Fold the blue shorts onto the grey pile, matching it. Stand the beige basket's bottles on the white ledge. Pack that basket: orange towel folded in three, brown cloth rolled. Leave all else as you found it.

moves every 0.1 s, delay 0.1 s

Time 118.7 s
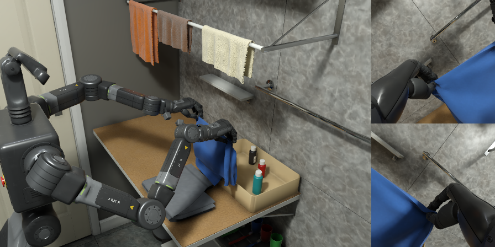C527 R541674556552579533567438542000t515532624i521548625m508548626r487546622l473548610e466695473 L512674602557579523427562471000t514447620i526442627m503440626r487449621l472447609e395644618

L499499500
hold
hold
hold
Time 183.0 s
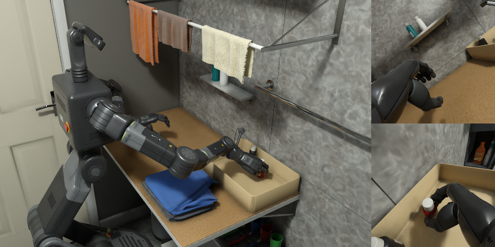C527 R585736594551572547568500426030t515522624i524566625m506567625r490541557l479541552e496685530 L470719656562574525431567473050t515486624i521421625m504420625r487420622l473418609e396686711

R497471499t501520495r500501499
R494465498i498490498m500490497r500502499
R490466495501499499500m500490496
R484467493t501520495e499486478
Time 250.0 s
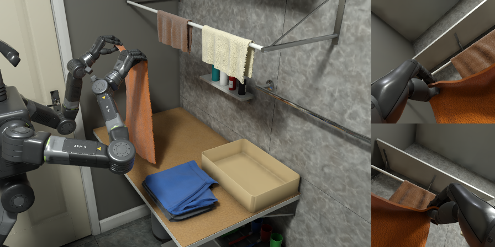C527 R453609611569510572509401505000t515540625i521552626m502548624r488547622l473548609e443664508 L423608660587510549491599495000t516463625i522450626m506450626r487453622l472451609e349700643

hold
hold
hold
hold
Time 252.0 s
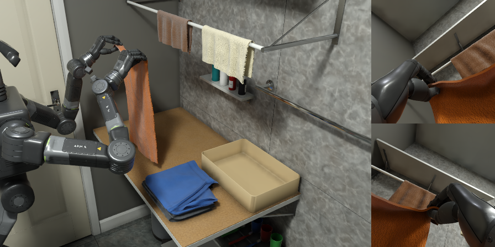C527 R453609611569510572509401505000t515540625i521552626m502548624r488547622l473548609e443664508 L423608660587510549491599495000t516463625i522450626m506450626r487453622l472451609e349700643

hold
hold
hold
hold
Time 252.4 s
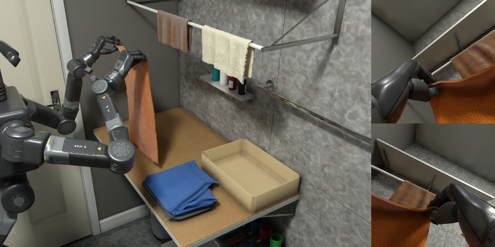C527 R453609611569510572509401505000t515540625i521552626m502548624r488547622l473548609e443664508 L423608660587510549491599495000t516463625i522450626m506450626r487453622l472451609e349700643

hold
hold
hold
hold
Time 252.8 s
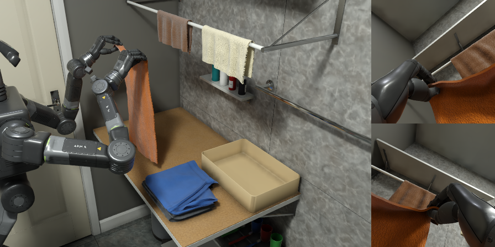C527 R453609611569510572509401505000t515540625i521552626m502548624r488547622l473548609e443664508 L423608660587510549491599495000t516463625i522450626m506450626r487453622l472451609e349700643

hold
hold
hold
hold
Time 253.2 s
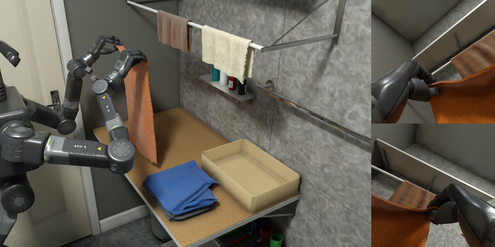C527 R453609611569510572509401505000t515540625i521552626m502548624r488547622l473548609e443664508 L423608660587510549491599495000t516463625i522450626m506450626r487453622l472451609e349700643

hold
hold
hold
hold
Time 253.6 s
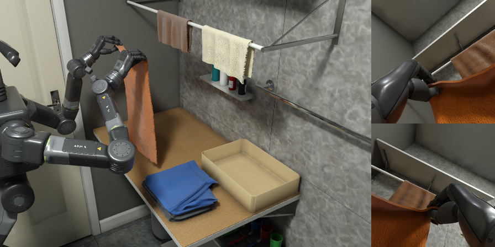C527 R453609611569510572509401505000t515540625i521552626m502548624r488547622l473548609e443664508 L423608660587510549491599495000t516463625i522450626m506450626r487453622l472451609e349700643

hold
hold
hold
hold
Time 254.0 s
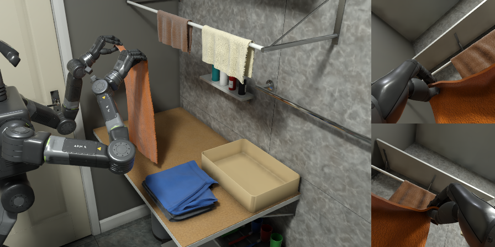C527 R453609611569510572509401505000t515540625i521552626m502548624r488547622l473548609e443664508 L423608660587510549491599495000t516463625i522450626m506450626r487453622l472451609e349700643

hold
hold
hold
hold
hold
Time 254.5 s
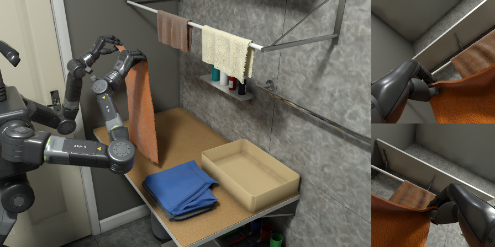C527 R453609611569510572509401505000t515540625i521552626m502548624r488547622l473548609e443664508 L423608660587510549491599495000t516463625i522450626m506450626r487453622l472451609e349700643

hold
hold
hold
hold
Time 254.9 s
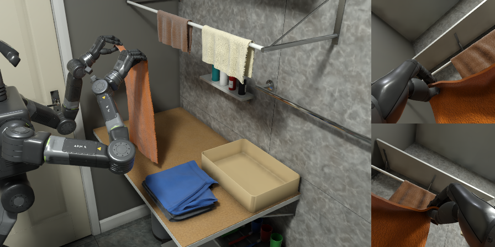C527 R453609611569510572509401505000t515540625i521552626m502548624r488547622l473548609e443664508 L423608660587510549491599495000t516463625i522450626m506450626r487453622l472451609e349700643

hold
hold
R500499500 L500499500
R505500502 L505499502e498497506
R510500505501500499500 L511499505e496493511
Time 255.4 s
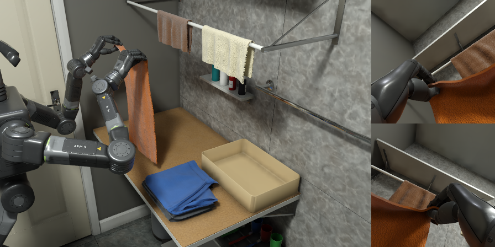C527 R453609611569510572509401505000t515540625i521552626m502548624r488547622l473548609e443664508 L423609660587510549491599495000t516463625i522450626m506450626r487453622l472451609e349700643

R514500507501500498500 L514500507e499493509
R514500507501500498500 L515501507499501501500e503495503
R515501507501501498500 L515501507
R515500507501501498500 L516499507
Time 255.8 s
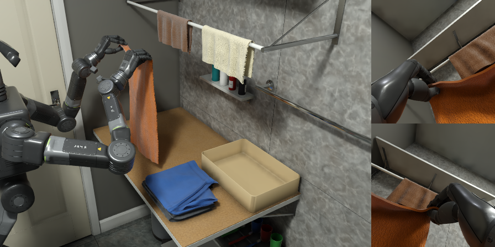C527 R459609614569508572507400504000t515540625i521552626m502548624r488547622l473548609e443665510 L430609663587511548490599494000t516463625i522450626m506450626r487453622l472451609e350697646

R516501508501500498500 L517500508
R518501508502500498500 L518500509500500501500
R519501509502500498500e499502507 L519500510
R519501510501500498500 L519501510499501501500
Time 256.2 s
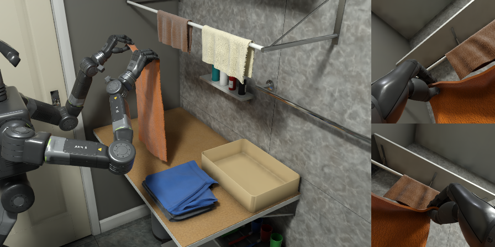C527 R467610618570504572504400502000t515540625i521552626m502548624r488547622l473548609e442667512 L438610667587512548489599494000t516463625i522450625m506450626r487453622l472451609e353694645

R519500510501501498500 L520501511e504490505
R520501510502501498500 L520500511e502487509
R520501511502500498500 L520500512500500500500
R521501512501500498500 L520501512
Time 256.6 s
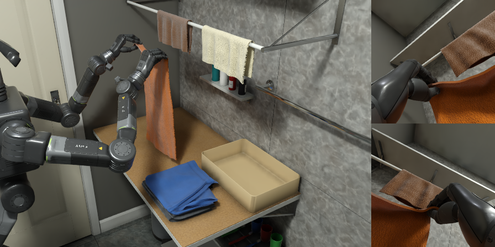C527 R474610622570501571501400501000t515540625i521552626m502548624r488547622l473548609e441667515 L445610671587513547489599493000t516464625i522450625m506450626r487453622l472451609e354691647

R521500511501500498500 L521501511
R520500510 L520500511
R519501510501500499500e497498515 L520500511
R519500511e497496515 L519500511
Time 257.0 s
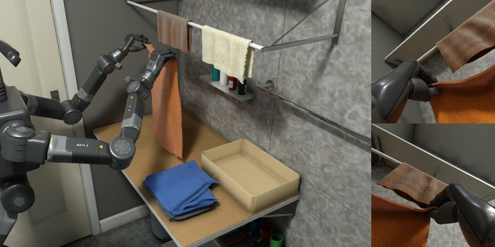C527 R484611627570499571499400499000t515540625i521552626m502548624r488547622l473548609e440668521 L455611677587514547488599493000t516464625i522450625m506450626r487453622l472451609e358687647

R518501511501500498500e497495516 L518501510
R517501510 L517500510
R516501509 L517500509
R516500508 L516500509
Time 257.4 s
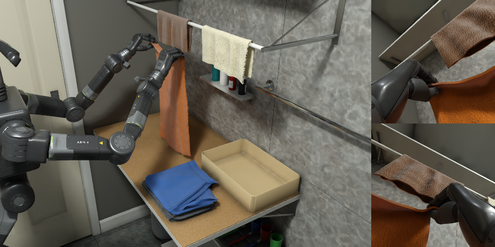C527 R492612632570497571497400498000t515540625i521552626m502548624r488547622l473548609e439666527 L463612682587514547488599493000t516464625i522450625m506450626r487453622l472451609e362683645

R515500508501501499500 L515500508
R514500508 L514500508
R514499508500500499500 L513500508
R513499506500500499500 L512500507
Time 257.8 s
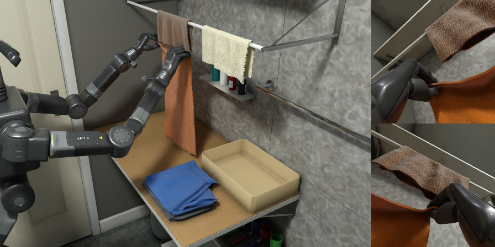C527 R499613636570496571496400498000t515540625i521552626m502548624r488547622l473548609e437663533 L470613686587513547488599493000t516464625i522450625m506450626r487453622l472451609e366678643

R507499503 L508499503
hold
hold
R498498499
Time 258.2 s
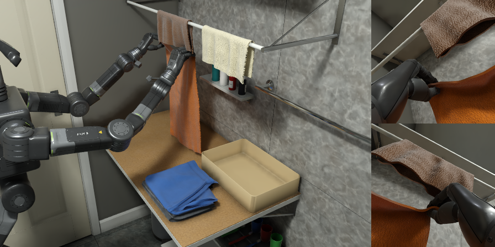C527 R503613639570495571495400498000t515540625i521552626m502548624r488547622l473548609e437659536 L474613688587513547488599493000t516464625i522450625m506450626r487453622l472451609e369675642

hold
hold
hold
hold
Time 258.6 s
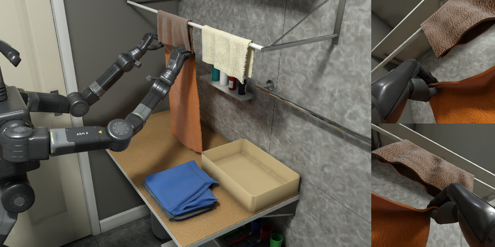C527 R503613639570495571495400498000t515540625i521552626m502548624r488547622l473548609e437659537 L474613688587513547488599493000t516464625i522450625m506450626r487453622l472451609e369675642

L498498499
hold
hold
hold
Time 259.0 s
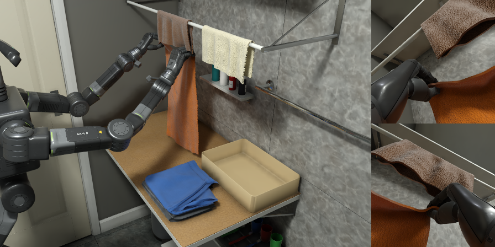C527 R503613639570495571495400498000t515540625i521552626m502548624r488547622l473548609e437659537 L474613688587513547488599493000t516464625i522450625m506450626r487453622l472451609e368675642

hold
hold
hold
hold
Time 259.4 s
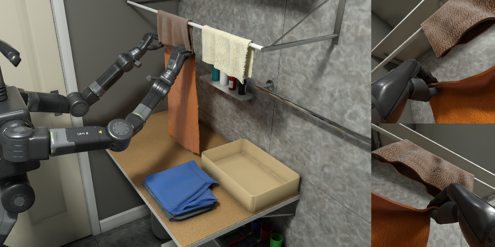C527 R503613639570495571495400498000t515540625i521552626m502548624r488547622l473548609e437659537 L474613688587513547488599493000t516464625i522450625m506450626r487453622l472451609e368675642

hold
hold
hold
hold
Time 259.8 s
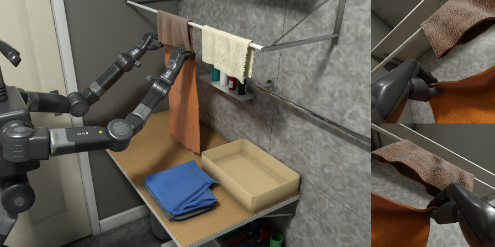C527 R503613639570495571495400498000t515540625i521552626m502548624r488547622l473548609e437659537 L474613688587513547488599493000t516464625i522450625m506450626r487453622l472451609e368675642

hold
hold
hold
hold
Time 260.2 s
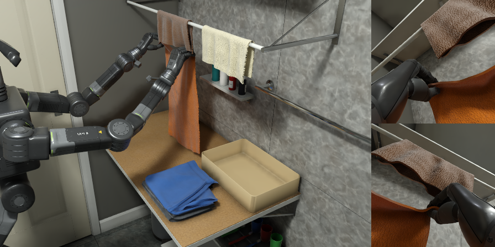C527 R503613639570495571495400498000t515540625i521552626m502548624r488547622l473548609e437659537 L474613688587513547488599493000t516464625i522450625m506450626r487453622l472451609e368675642

hold
hold
hold
hold
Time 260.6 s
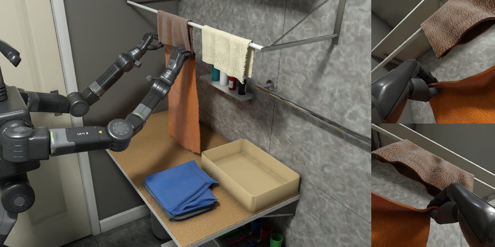C527 R503613639570495571495400498000t515540625i521552626m502548624r488547622l473548609e437659537 L474613688587513547488599493000t516464625i522450625m506450626r487453622l472451609e368675642

hold
hold
hold
hold
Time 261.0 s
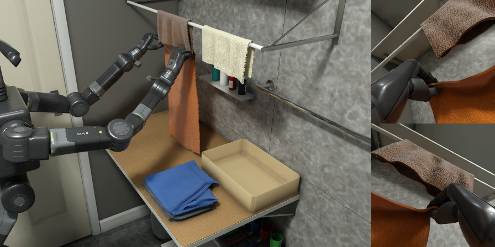C527 R503613639570495571495400498000t515540625i521552626m502548624r488547622l473548609e437659537 L474613688587513547488599493000t516464625i522450625m506450626r487453622l472451609e368675642

hold
R492502494499500502500 L492502495
R484506490498500504500 L485506491
R481507488498500504500 L481509489500500501500
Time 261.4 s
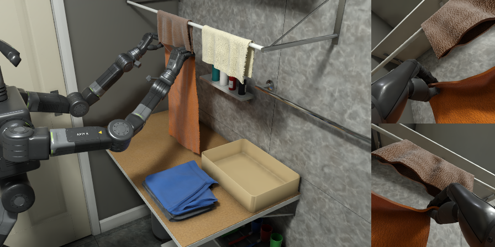C527 R502614638570496571496400498000t515540625i521552626m502548624r488547622l473548609e437660536 L473613687587513547489599493000t516464625i522450625m506450626r487453622l472451609e368676642

R481507489498500504500 L481508489
R482508489497500505500 L482509490499500501500
R482509490497500506500 L483511490
R483510489497500506500 L483512490499500501500
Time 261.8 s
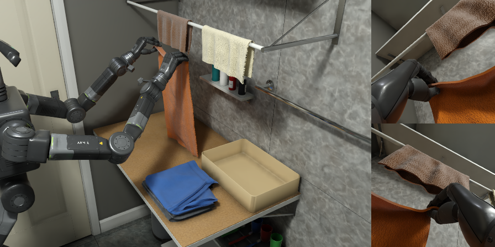C527 R494618634570504571503400502000t515540625i521552626m502548624r488547622l473548609e437669529 L465618683587515547487599493000t516464625i522450625m506450625r487453622l472451609e362685643

R483512490496500506500 L483513490
R483512490496500506500e505500482 L483513490500500501500
R483512490497500506500e504500483 L483513490499500502500
R483513490497500506500 L484513491498500504500
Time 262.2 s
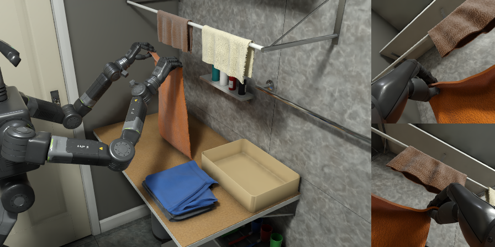C527 R487624629570515570513401507000t515540625i521552626m502548624r488547622l473548609e439671520 L458624679587517547486599492000t516464625i522450625m506450625r487453622l472451609e356694642

R484513491496500506500 L484513490497500505500e484508508
R484514491496500506500 L484514490497500506500e483507509
R483515490496500507500 L483515491496500507500e484507508
R483516490496500507500 L483515491496501508500e486507505
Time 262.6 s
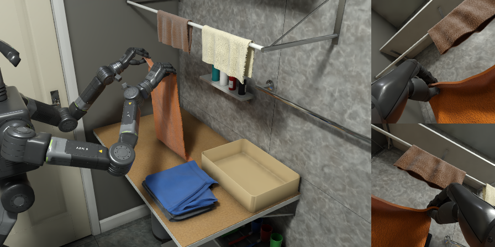C527 R481630626568523570520403512000t515540625i521552626m502548624r488547622l473548609e440672516 L452630675586524546480597488000t516464625i522450625m506450625r487453622l472451609e350697645

R484515491495500507500 L484515490496501507500e487507504
R484515491495500507500 L484515490496500507500
R484516490496500507500 L484516491496500507500
R484517490496500507500 L484516491496500508500
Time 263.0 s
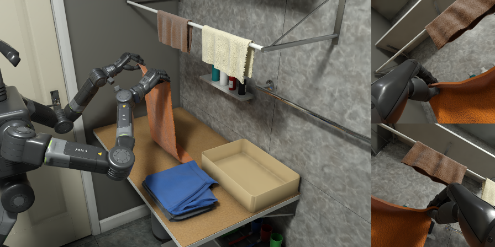C527 R474637622565534568530406518000t515540625i521552626m502547624r488547622l473548609e440673511 L446637671583535544470594482000t516463625i522450625m506450625r487453622l472451609e345701646

R484516491496500508500 L484516490496500508500
R483516491496500508500e501500492 L483517490496500508500
R483517490496500507500 L483517491496500507500m499509495
R483517490495500507500 L483517490495500507500
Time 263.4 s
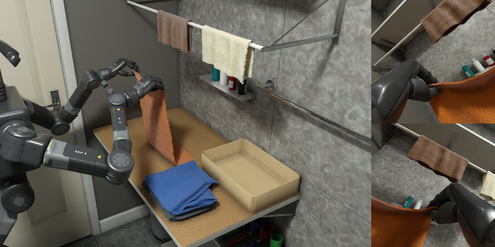C527 R468645618561545566540411523000t515541624i522552626m502547624r488547622l473548609e440674507 L439645667578546542460589477000t516463625i522450625m506450625r487453622l472451609e339703647

R484516491495500507500 L484515491496500507500
R489510494497500505500 L490510494497500505500
hold
L499499499
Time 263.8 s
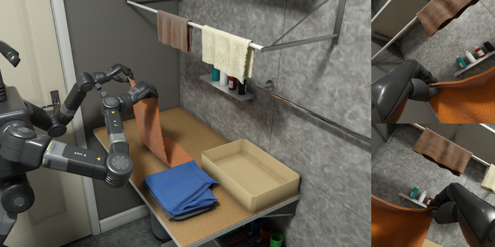C527 R462652615556554563548417528000t515541624i522552626m502547624r488547622l473548609e440676505 L433652664574555538452583472000t515463625i522450625m503451625r487453622l472451609e336706647

hold
hold
hold
hold
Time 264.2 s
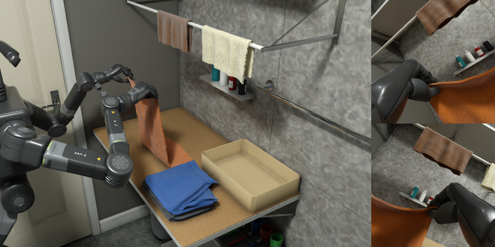C527 R462652615556554563548417528000t515541624i522552626m502547624r488547622l473548609e440676505 L433652664574556538452583472000t515463625i522450625m503451625r487453622l472451609e336706647

R499497499 L499498499
hold
L499498499
hold
